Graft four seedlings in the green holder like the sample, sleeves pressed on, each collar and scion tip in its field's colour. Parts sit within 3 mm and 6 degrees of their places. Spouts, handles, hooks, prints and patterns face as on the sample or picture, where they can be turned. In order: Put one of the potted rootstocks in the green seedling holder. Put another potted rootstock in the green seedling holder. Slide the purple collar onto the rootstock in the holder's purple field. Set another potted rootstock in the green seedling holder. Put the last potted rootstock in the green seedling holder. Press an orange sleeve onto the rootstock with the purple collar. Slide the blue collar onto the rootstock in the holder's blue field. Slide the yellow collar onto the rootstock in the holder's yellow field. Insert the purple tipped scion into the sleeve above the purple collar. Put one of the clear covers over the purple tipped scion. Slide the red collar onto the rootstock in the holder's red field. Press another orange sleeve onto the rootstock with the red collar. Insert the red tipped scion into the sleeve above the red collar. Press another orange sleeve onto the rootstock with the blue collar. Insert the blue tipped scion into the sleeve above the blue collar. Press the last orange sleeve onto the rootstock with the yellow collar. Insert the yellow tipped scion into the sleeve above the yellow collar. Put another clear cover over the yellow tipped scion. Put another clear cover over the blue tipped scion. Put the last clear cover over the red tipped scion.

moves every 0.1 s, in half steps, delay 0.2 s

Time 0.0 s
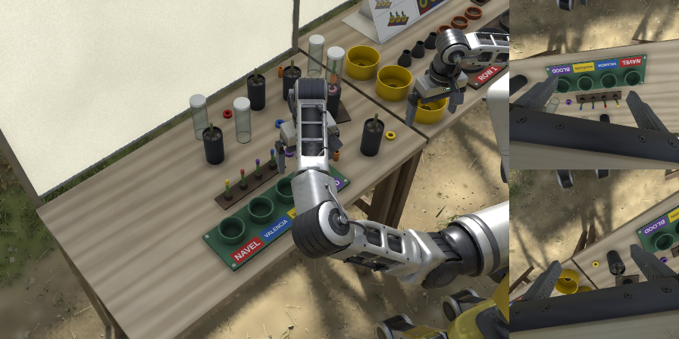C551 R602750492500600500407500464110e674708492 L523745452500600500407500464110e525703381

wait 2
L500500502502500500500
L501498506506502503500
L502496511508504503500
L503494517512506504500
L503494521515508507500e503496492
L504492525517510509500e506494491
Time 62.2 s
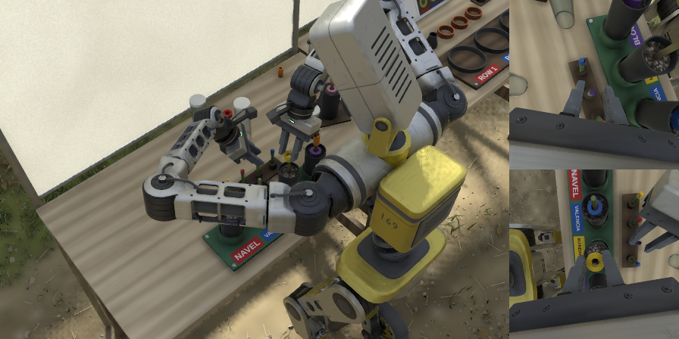C551 R514772478481595477422500563027e570702544 L496796497556582511520500402030e448736422

R500544500 L500512500500500500479
R500546500 L500506500
R500540500
R500528500 L498500500502500500497
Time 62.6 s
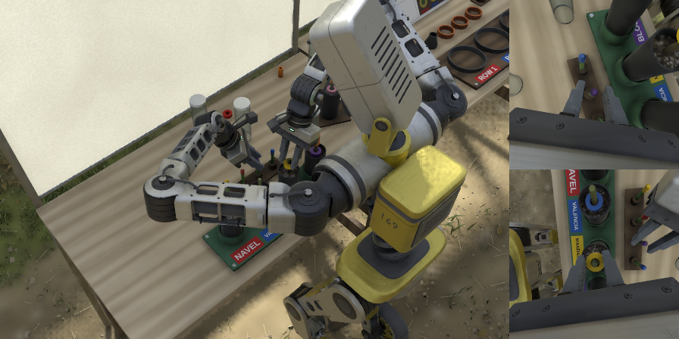C551 R515781479482595477422500563027e568705545 L496799497556582511520500402010e448737423

R500516500
R500508500 L500500500500500500500
hold
hold
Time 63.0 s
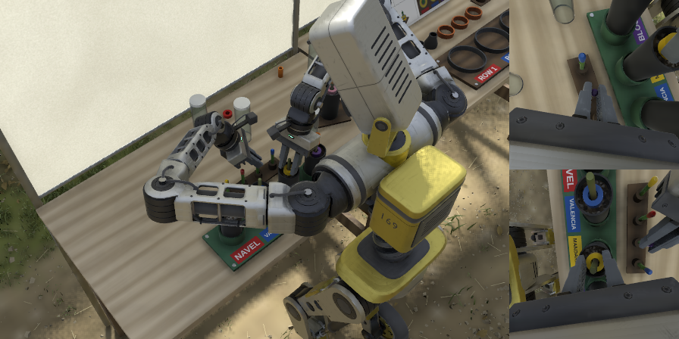C551 R515785478482595477422500563027e566707545 L496799497556582511520500402010e448737422

hold
R500498500500500500511
hold
hold
hold
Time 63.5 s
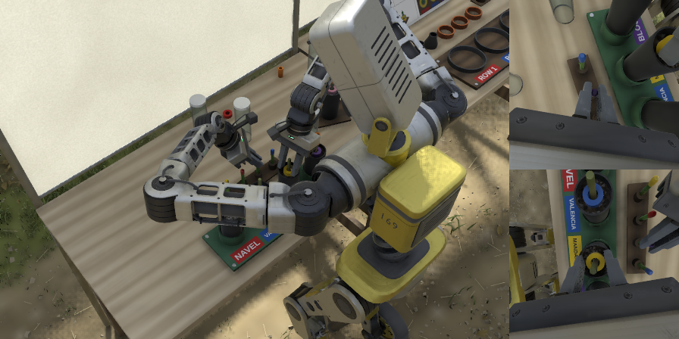C551 R515785478482595477422500563038e566707545 L496799497556582511520500402010e448737422

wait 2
R500494500
R500482500
R500466500
R500452500
R500452502e517476497
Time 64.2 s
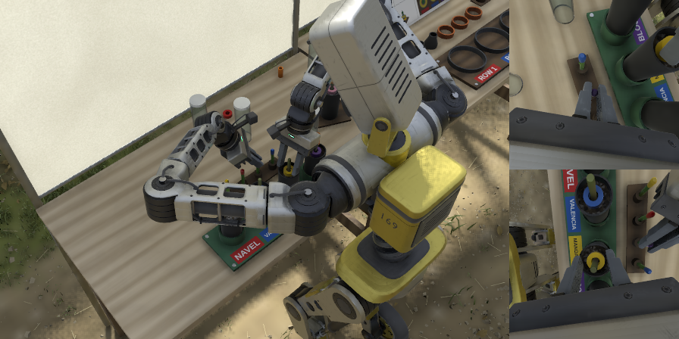C551 R515781478481595477422500563038e568706545 L496799497556582511520500402010e448737422

R501462504 Le499494504
R503472517500504500500 L500496500
R506480535500508500500 L500490500
R508482560500510500500 L500480500
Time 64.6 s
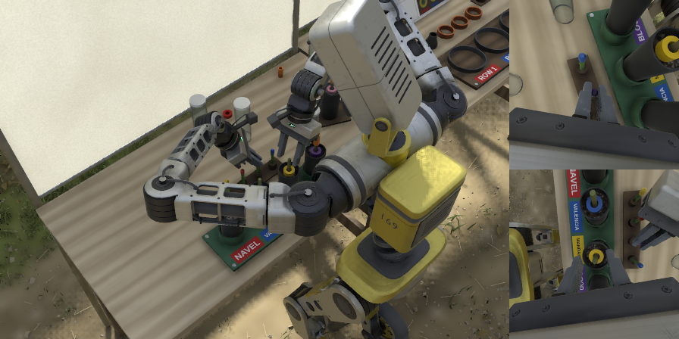C551 R515773479481595477422500563038e572702545 L496799497556582511519500402010e448736423

R513482581500514498500 L500470500
R515482594500518498500 L502464500
R516482602502518500500 L506462501500498500500
R515484604502518500500 L512460502500494500500
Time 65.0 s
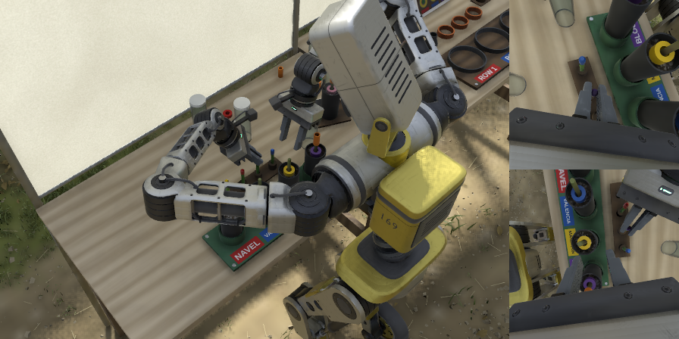C551 R517769493480596478429501570038e585704552 L496794496556582511520500402010e448734422

R515488606502520498500 L518454501500492500500
R515490606500520498510e561512512 L526446500500490500500
R513490606500520500500 L530442501500488500500e503462494
R513492606502522500511 L534440502500486500500e504464499
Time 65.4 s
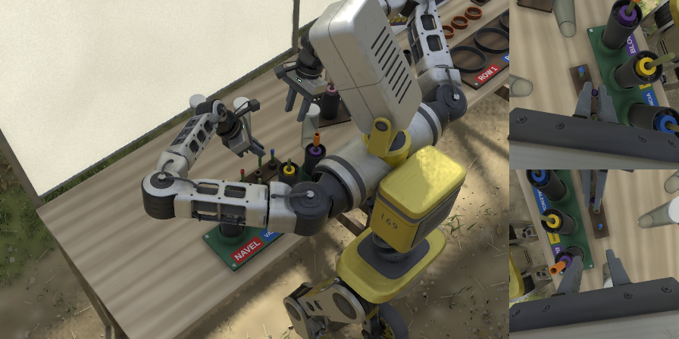C551 R520765516477596482439500579038e600707556 L499784497555582514524500403010e448730421

R513496607502522498500 L538438500500486500500e506466501
R513498607500522498509 L540440501500488500500e506464501
R513500606500522500500 L542442503500488500500
R513504606502522500504 L546444503500486498500
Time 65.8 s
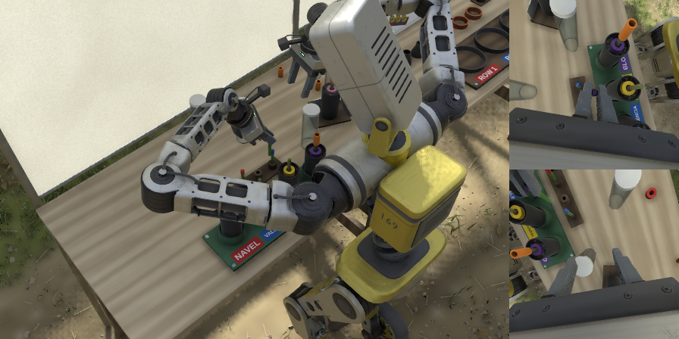C551 R523764539475596486453500588066e609710558 L507771497553583519534500406010e449721420

R513506606502522500500 L546446502500486498500
R515506606502522500500 L548448502500486500500
R519508606500522500500 L555452501500486500500
R521512605500522500500 L557460501500488500500
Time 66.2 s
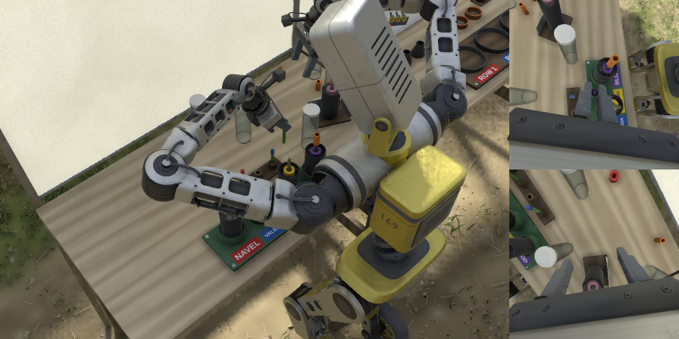C551 R526765562473596491468500595070e613714559 L517759497551582525543500410010e451713423

R526514602502522500500 L555472501500492500500
R530516600502520500500e502510502 L551482500500494500500
R535520599500518502500e500510502 L545490499500496498500
R534524591500518502500 L535498500
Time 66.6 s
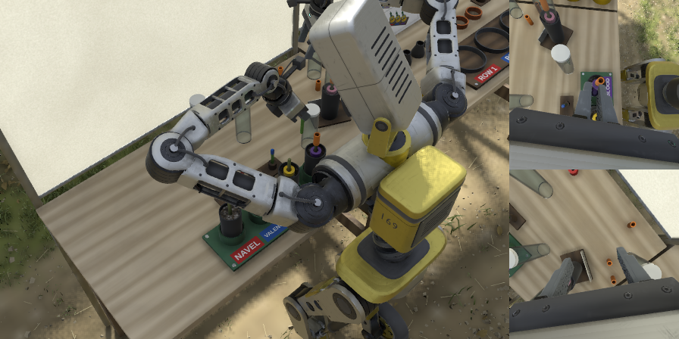C551 R532768587472596495485500599070e613717560 L530751498548583529551500414010e455705428

R532528578502516500500 L522502500
R525526559502512500500 L512502500500500500500
R516520539502508500500
R509512522
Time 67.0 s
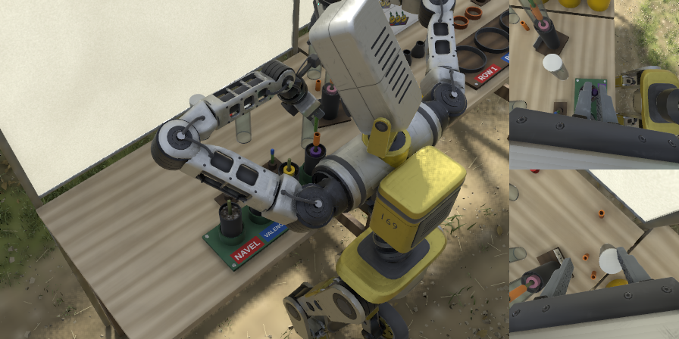C551 R539773604470596499496500600070e612721561 L535751498549582529552500414010e457703431

L500500500
hold
hold
R500500500
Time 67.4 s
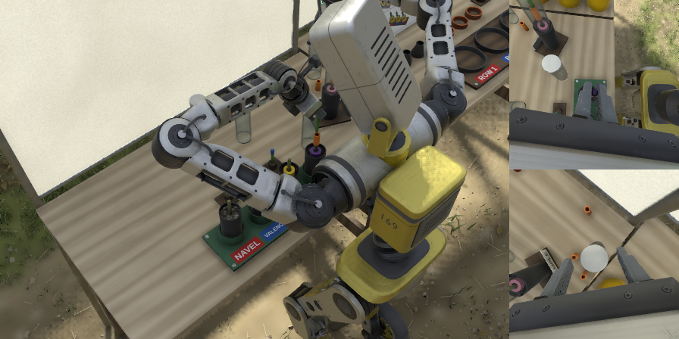C551 R540775607470596499498500600070e612722561 L536751498549582529552500414010e457703431

R500504500
R498520500 L500506498
R498538498 L500512498498500500500
R498546498 L500516500e502496502
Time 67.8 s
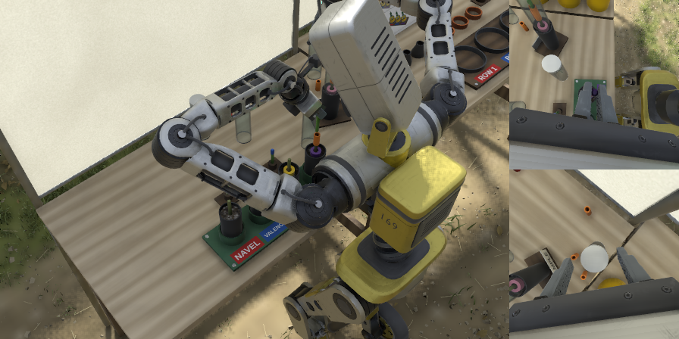C551 R540776607470596500498500600070e612722561 L536751497549582529551500414010e457703431

R500542500 L502518502e502496502
R500530500 L502522500e499504504
R500518500500500500473 L500526500
L498524498
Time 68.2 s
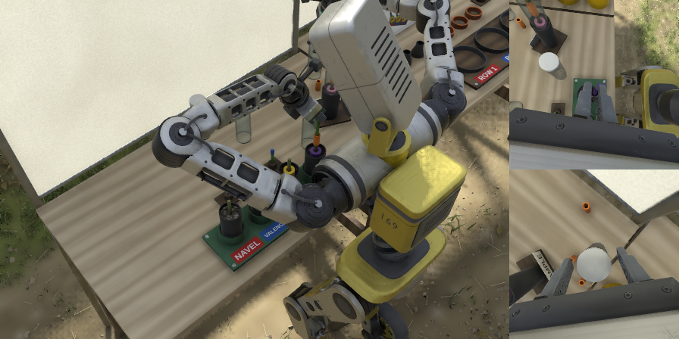C551 R540785606471596500498500600070e612726561 L536755498549583529551499414010e457703432

L498522498
R500500500
L500508500
hold
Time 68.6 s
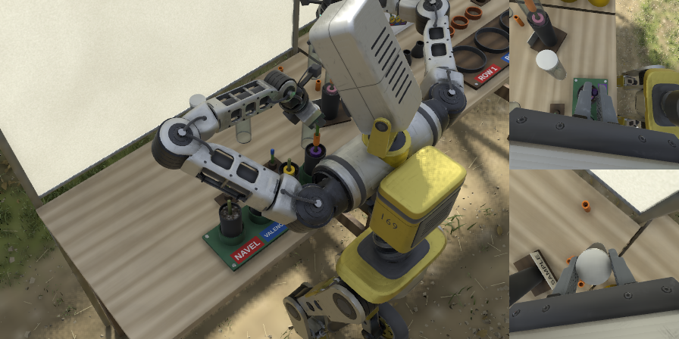C551 R540786606471596500498500600046e612726561 L536758498549582529552500414010e457705432

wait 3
R500490500 L500504498498500502516
R498476498 L500500498
R495464491500496500500
R493458483500492500500 L500494500
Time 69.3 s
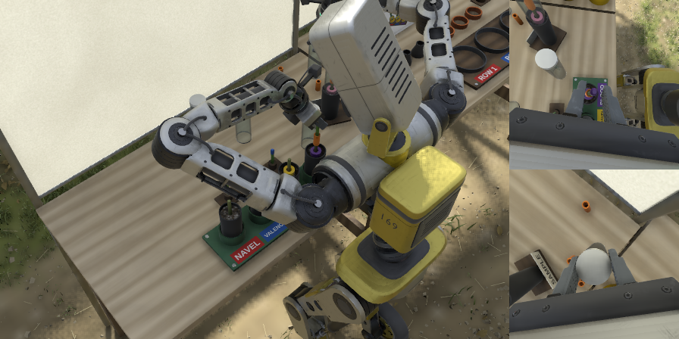C551 R539784606471596500498500600045e612725561 L536759497549583528552499414026e457704433

R487448466500486500500 L498486500
R484440451500482500500 L498474502
R483432441500480500500 L495470505500498500500
R483430432498478500500e506466491 L490470513500494502500
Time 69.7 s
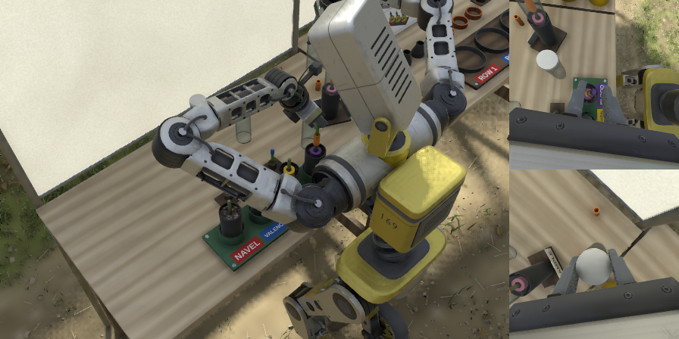C551 R537773599471596497488499599045e613721560 L536756498548583528552499414026e457704432

R483432428498476500500e504464490 L473472530499490504500
R486434427500476500500 L458476548497486504500
R486436425500478500500 L441484565497480504500
R488436423498478500500 L431494576495476505500
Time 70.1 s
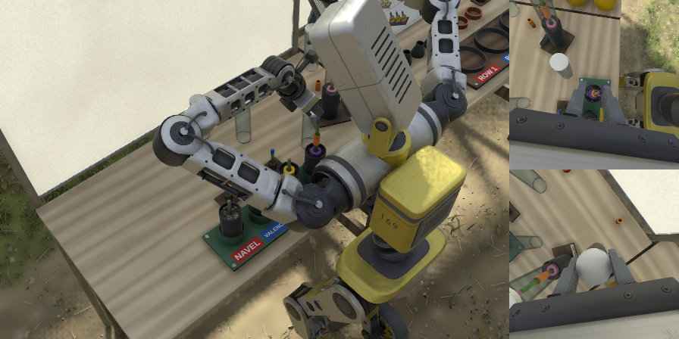C551 R534758584472596492472500596045e614714559 L530749504545584531557500418026e458702432

R489438419498476500500 L426508581495472507500e512496528
R491440419500476500500 L426522581495470507507e515496533
R493442418500476500500 L429538577495468507500e514502537
R493444416498476500500 L431550574493468507509e513508543
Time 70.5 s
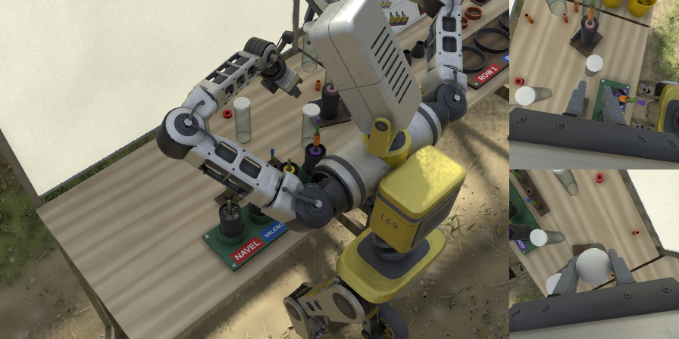C551 R531745567473596487456500590045e614708557 L515751520535587535572499431033e460702438

R496448414498476500500 L434560570493468507500e515514547
R498450413500476500500 L436566567493470507508e516518549
R500454411500478500500 L439568565493470505500
R499456409500478500500 L437566563493470505500
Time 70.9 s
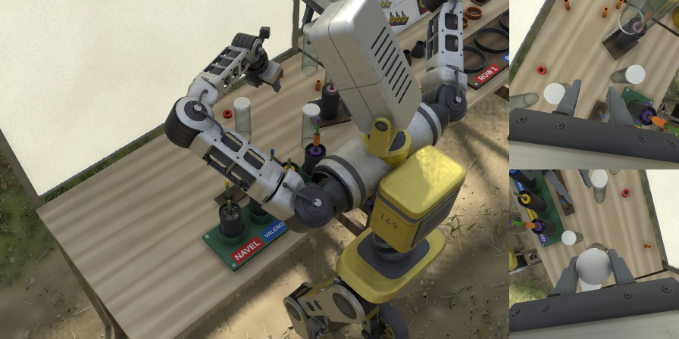C551 R531732546477596482439499579045e612703554 L499765537521591536588499452050e463705448

R501460409498476500500 L437568563493470505500
R503462407498476500500e484470483 L435568562493470505500
R505468406500476500500e485468481 L437570561491470503500
R506472404500476500500e481472483 L438572557493470503500
